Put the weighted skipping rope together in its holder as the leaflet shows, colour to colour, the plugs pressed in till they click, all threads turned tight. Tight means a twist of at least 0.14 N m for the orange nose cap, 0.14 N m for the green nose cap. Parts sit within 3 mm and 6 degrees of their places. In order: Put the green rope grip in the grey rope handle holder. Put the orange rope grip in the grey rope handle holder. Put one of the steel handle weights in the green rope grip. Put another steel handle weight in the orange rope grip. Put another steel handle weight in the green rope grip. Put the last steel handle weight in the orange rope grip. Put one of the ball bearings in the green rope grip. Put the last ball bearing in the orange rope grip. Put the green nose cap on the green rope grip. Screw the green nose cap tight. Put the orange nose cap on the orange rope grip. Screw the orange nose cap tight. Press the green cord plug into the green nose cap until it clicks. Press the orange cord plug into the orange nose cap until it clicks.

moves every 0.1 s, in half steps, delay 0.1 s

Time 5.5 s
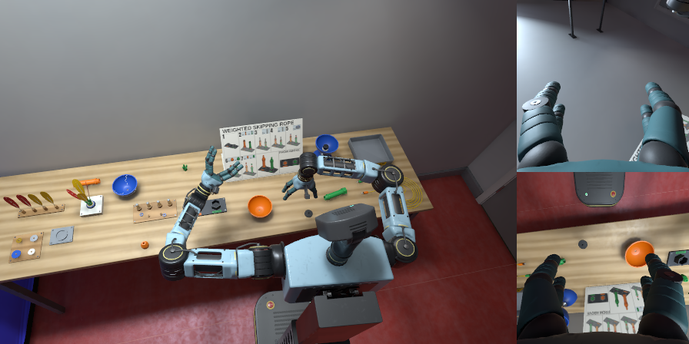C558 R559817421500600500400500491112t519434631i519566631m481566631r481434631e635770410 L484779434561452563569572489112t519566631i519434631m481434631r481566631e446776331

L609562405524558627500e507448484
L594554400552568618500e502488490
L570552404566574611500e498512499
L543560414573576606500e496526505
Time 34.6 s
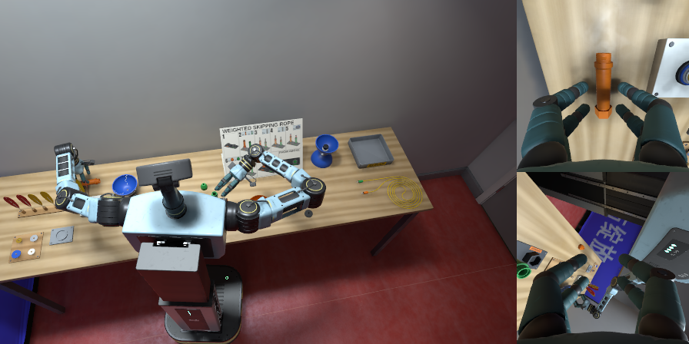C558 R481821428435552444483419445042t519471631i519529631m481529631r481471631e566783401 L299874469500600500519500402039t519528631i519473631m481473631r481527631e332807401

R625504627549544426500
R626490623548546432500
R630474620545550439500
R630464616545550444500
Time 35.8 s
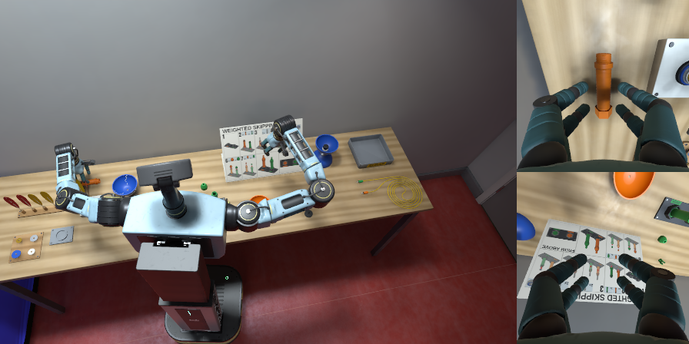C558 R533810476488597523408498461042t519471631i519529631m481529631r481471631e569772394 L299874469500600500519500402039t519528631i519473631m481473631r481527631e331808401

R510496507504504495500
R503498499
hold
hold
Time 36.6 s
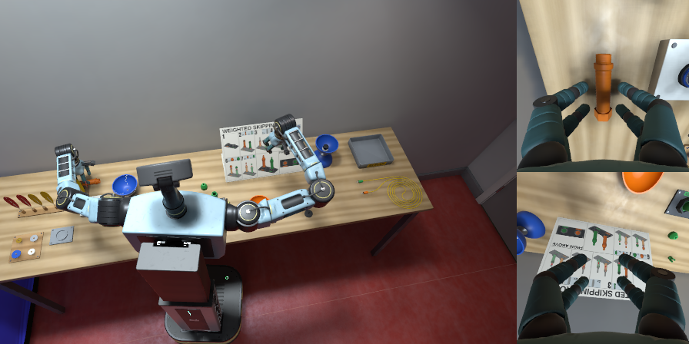C558 R534809477491596525407501463042t519471631i519529631m481529631r481471631e569772394 L299877469501600500519500402039t519528631i519473631m481473631r481527631e332809401

L502546496502498501500
L502536496
L502524496
hold
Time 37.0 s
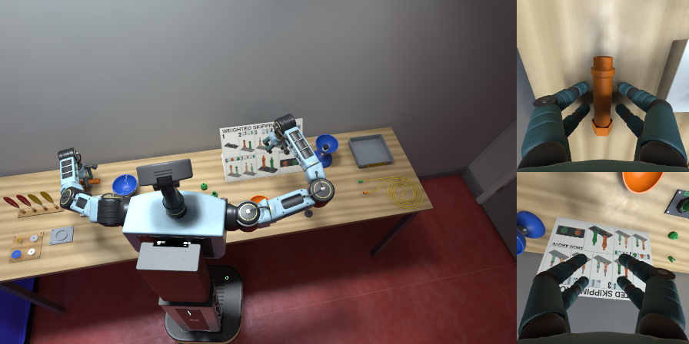C558 R534809477491597525407501463042t519471631i519529631m481529631r481471631e569772394 L299883469501600500520500402039t519528631i519473631m481473631r481527631e334810402

hold
L501500498
hold
hold
Lt500495501i500506500m500506500r500494500
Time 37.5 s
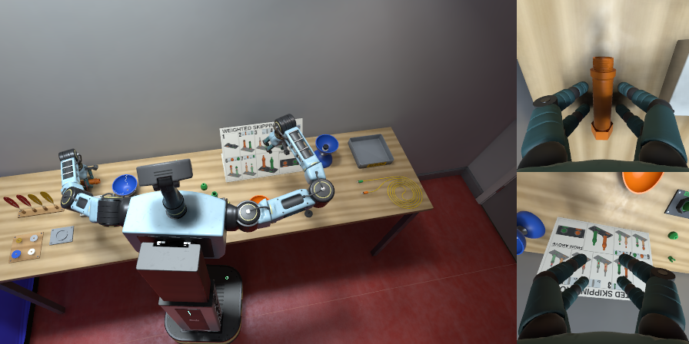C558 R534809477491597525407501463042t519471631i519529631m481529631r481471631e569772394 L299884469500600500520500402039t519528631i519473631m481473631r481527631e335811403

L501500498t500495501
Lt500495500i500506500m500506500
Lt500494500i500506500m500506500r500494500
Lt500494500i500506500m500506500r500494500
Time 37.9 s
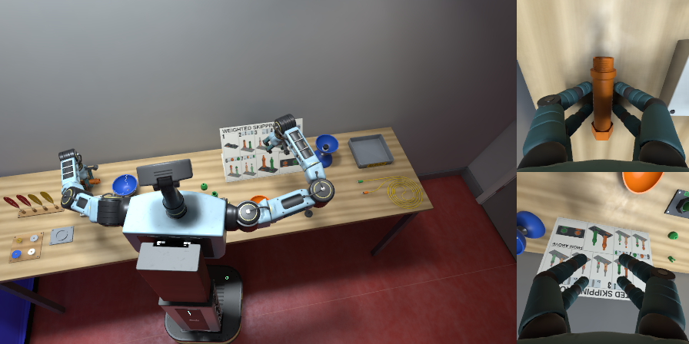C558 R534809477491597525407501463042t519471631i519529631m481529631r481471631e569772394 L299885469500600500520500402028t519523631i519478631m481478631r481522631e335811403

Lt500494500i500506500m500506500r500494500
Lt500494498i500510497m500510497r500491497
Lt500485493i500525489m500524489r500476489
Lt500476487i500537478m500537478r500464479
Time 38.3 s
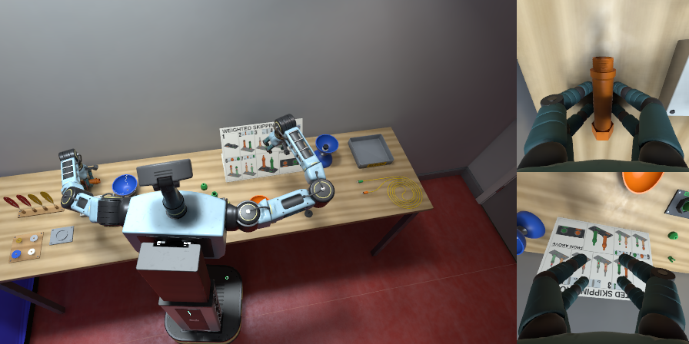C558 R534809477491597525407501463042t519471631i519529631m481529631r481471631e569772394 L299885469500600500520500402023t519520632i519480632m481480632r481520632e335811403

Lt500475487i500538476m500538476r500463477
hold
Li500537477m500537477r500464478
Lt500477489
hold
L501494498
L502472496
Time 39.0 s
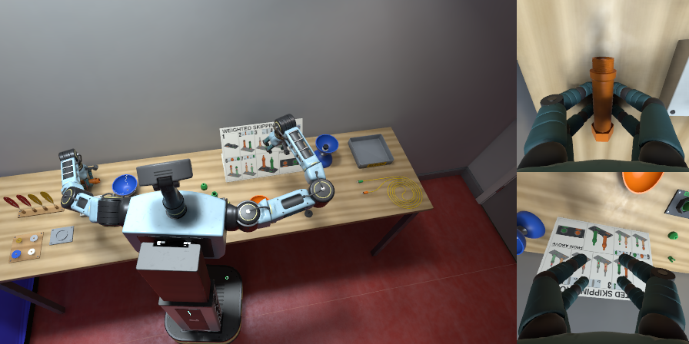C558 R534809477491597525407501463042t519471631i519529631m481529631r481471631e569772394 L299885469500600500520500402020t519518630i519482631m481482631r481518631e335811403

L505446498501502498500
L528420506505512489500
L555406514511524476500
L588410524517536464500
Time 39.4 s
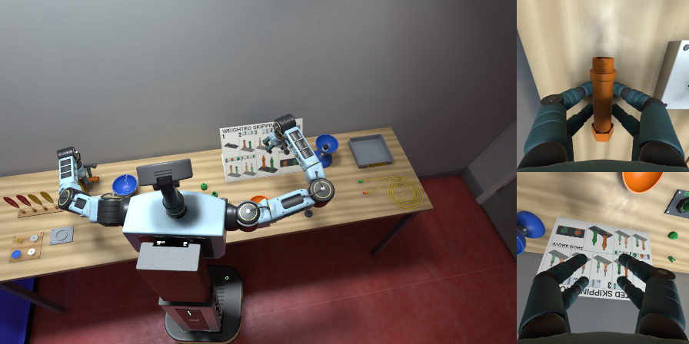C558 R534809477491597524407501463042t519471631i519529631m481529631r481471631e569772394 L300879469501600501519501402020t519518630i519482631m481482631r481518631e332809401

L611418531521546453500e500502496
L626424533524552447500
L632424529526552444500
L632422523526550444500
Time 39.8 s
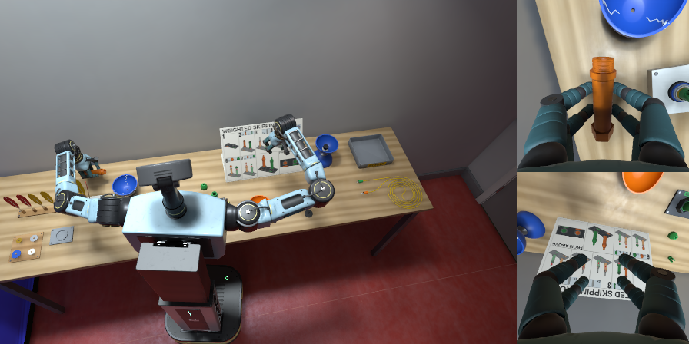C558 R534809477491597525407501463042t519471631i519529631m481529631r481471631e569771394 L315866473522597508499508400020t519518630i519482631m481482631r481518631e331808398

L632418514526548444500
L633416507525544445500
L633416503525540445500
L635422498521532444500
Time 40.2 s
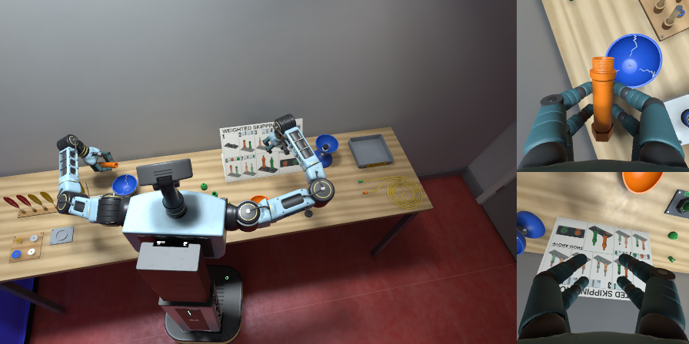C558 R534809477491597524407501463042t519471631i519529631m481529631r481471631e569771394 L335854477551586510479524405020t519518630i519482631m481482631r481518631e332810398

L639430495517522442500e518530495
L645442491514512440500
L650452489508502440500
L652458485502492437500
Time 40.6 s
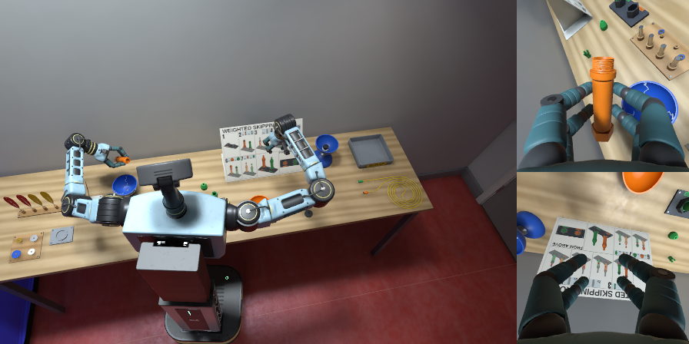C558 R534809477491597524407501463042t519471631i519529631m481529631r481471631e569771394 L356843476574567509475540412020t519518630i519482631m481482631r481518631e335815397

L652462485496486432500
L651466483487476426500e568580452
L643470484481468421500e583586439
L618480486479454420500e594586419
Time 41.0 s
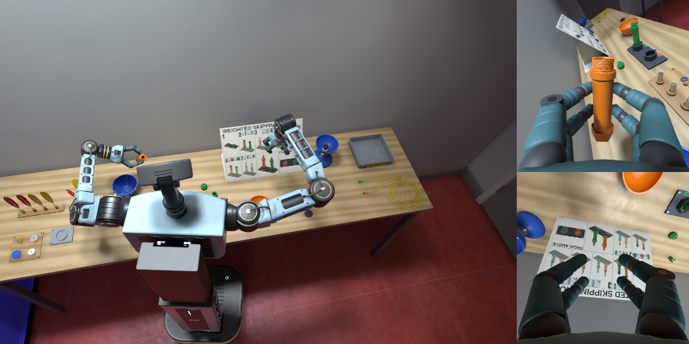C558 R534809477491597524407501463042t519471631i519529631m481529631r481471631e569771394 L380837475591540513494544410020t519518630i519482631m481482631r481518631e341824392

L587496491482444424500e594576400
L551520494480432434500e586560383
L524542496479426444500e573540377
L505560494472428459500e547516383
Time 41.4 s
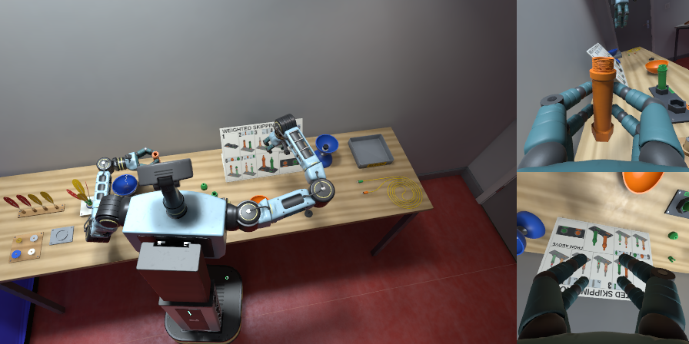C558 R534809477491597524407500463042t519471631i519529631m481529631r481471631e569772394 L397835474592503539537527411020t519518630i519482631m481482631r481518631e357838374

L495570491468434470500e519496395
L492568490468446479500e500484417
L493560490474458486500e492484439
L495540491482474492500e492488464
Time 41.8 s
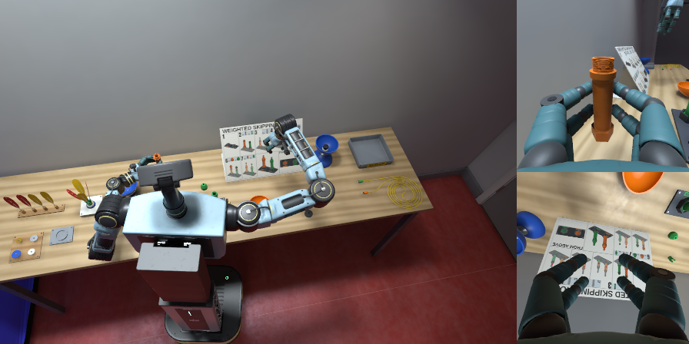C558 R534809477491596525407500463042t519471631i519529631m481529631r481471631e569771394 L397844474576497565565508425020t519518630i519482631m481482631r481518631e359837362

L498522495491486496500e495494482
hold
hold
hold
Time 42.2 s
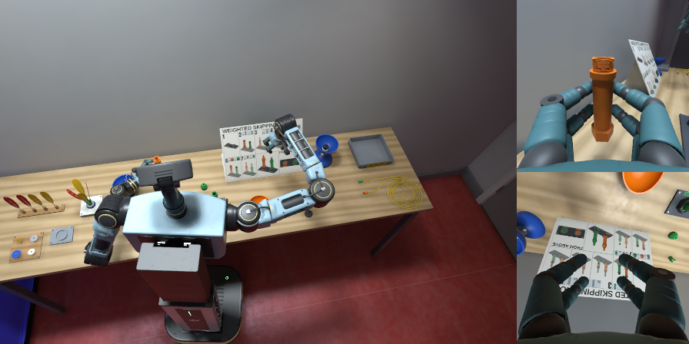C558 R534809477491597524407500463042t519471631i519529631m481529631r481471631e569772395 L396849473568500574574500432020t519518630i519482631m481482631r481518631e358836357

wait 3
L496500498
Lt500478490m500537476
hold
L498498499
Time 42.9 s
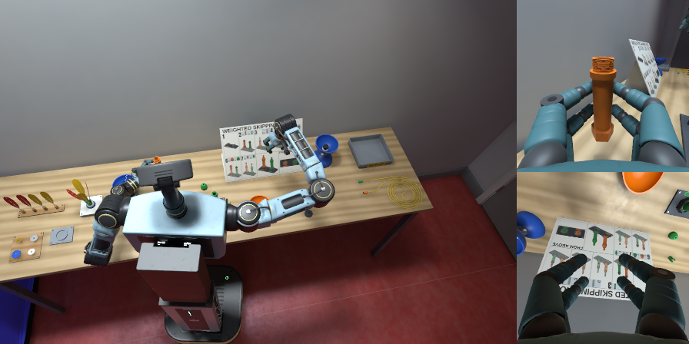C558 R534809477491596525407500463042t519471631i519529631m481529631r481471631e569772395 L396849473568500574574500432020t519518630i519482631m481482631r481518631e358836357

L498498499
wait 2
B499497502
B498487509
B496473519
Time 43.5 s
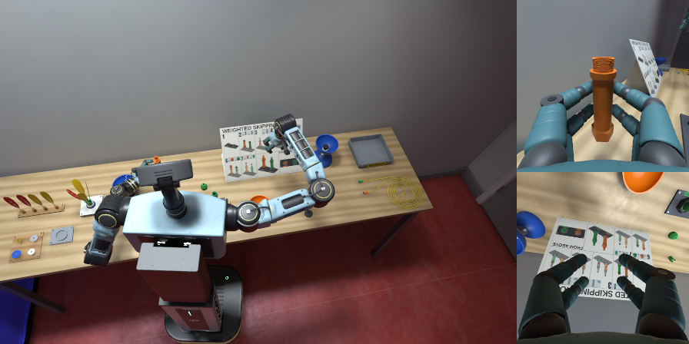C558 R534809477491597524407501463042t519471631i519529631m481529631r481471631e570772395 L395849473567500574574500433020t519518630i519482631m481482631r481518631e358836357

B494459528
B492450534
B491444539
B491442540
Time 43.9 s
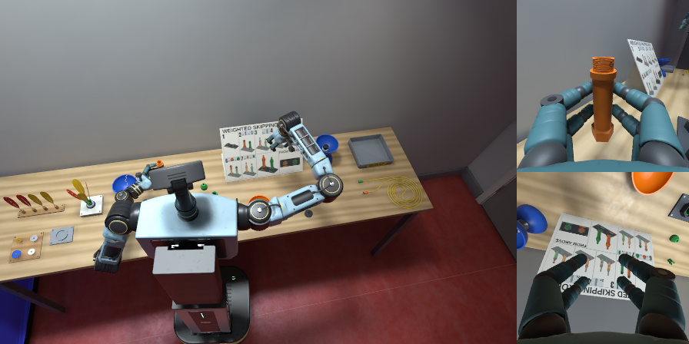C558 R540809480489597524410501456042t519471631i519529631m481529631r481471631e581772401 L402849467562500578578500438020t519518630i519482631m481482631r481518631e373836348

B492445538
B493452533
B494463526
B496476517
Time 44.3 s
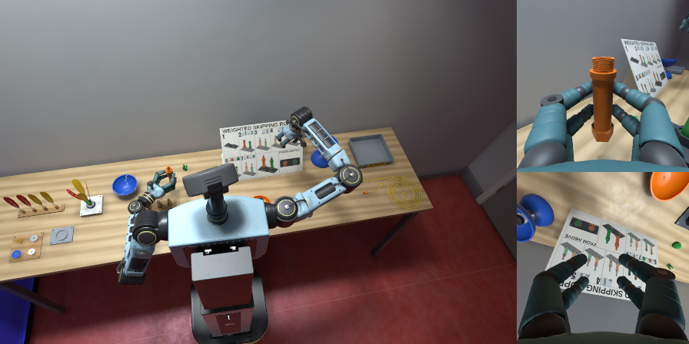C558 R549809486486596522415500447042t519471631i519529631m481529631r481471631e598772412 L413849458553500585585500447020t519518630i519482631m481482631r481518631e397836337

B498489508
B496490507
B492481515
B487466526
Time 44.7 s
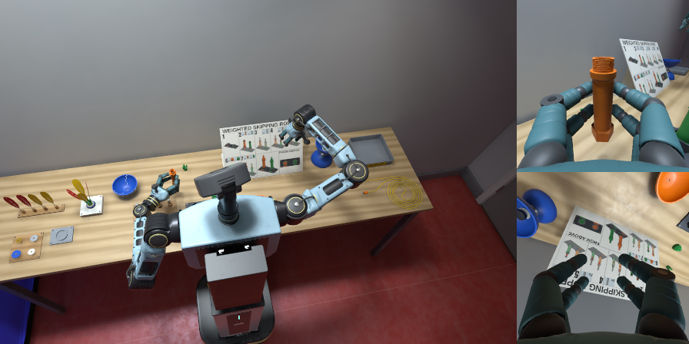C558 R550809489486597522418501443042t519471631i519529631m481529631r481471631e605772417 L416849455550500587587499450020t519518630i519482631m481482631r481518631e407836332

B483454535
B480445540
B479442542
B480445540
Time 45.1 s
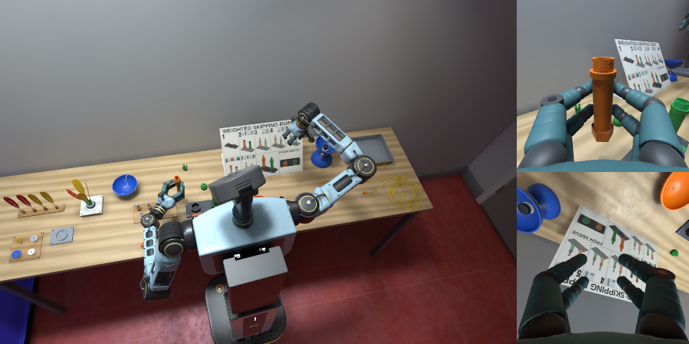C558 R557809490484596521423501437042t519471631i519529631m481529631r481471631e615772422 L425849445542500591591500458020t519518630i519482631m481482631r481518631e424836323

B482452536
B486462529
B491475519
B496489508
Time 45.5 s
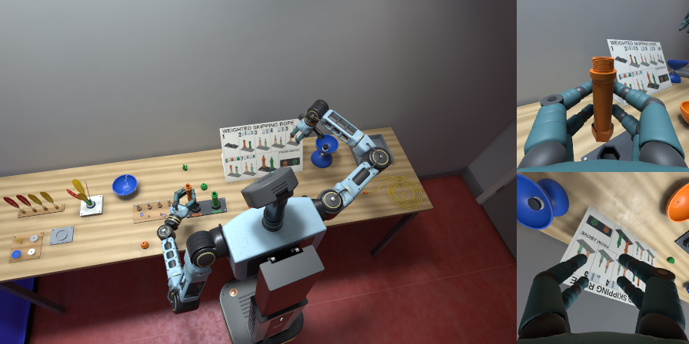C558 R564809494481596519430500429042t519471631i519529631m481529631r481471631e629772434 L439849435532500595595500468020t519518630i519482631m481482631r481518631e452836313

hold
hold
hold
hold
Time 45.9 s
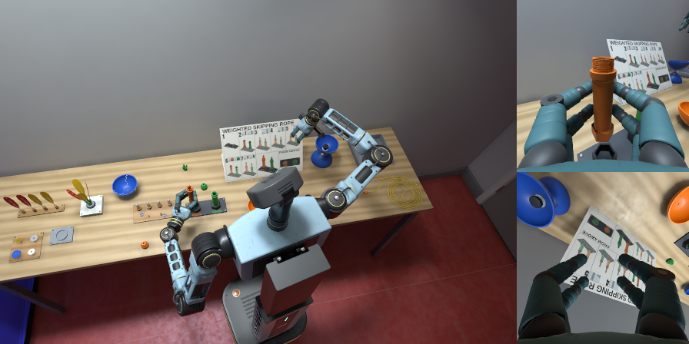C558 R563809494482597519431501428042t519471631i519529631m481529631r481471631e629771434 L438849434531500595595500469020t519518630i519482631m481482631r481518631e452836313

hold
hold
hold
hold
